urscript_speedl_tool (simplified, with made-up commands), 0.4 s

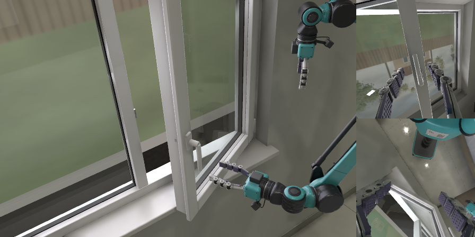R 407 667 1151, 0 100 0, -23 0 -97, 116. L 68 838 870, -83 0 55, -55 4 -83, 61. Camera 2161, -5 57 82, 100 9 0

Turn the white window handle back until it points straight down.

right: speedl(in_tool([-0.002, 0.001, 0.001, 0.00, 0.00, 0.00]), a=5)
right: rq_move(0)
left: speedl(in_tool([0.002, 0.003, -0.019, -0.01, 0.00, 0.00]), a=5)
left: rq_move(113)
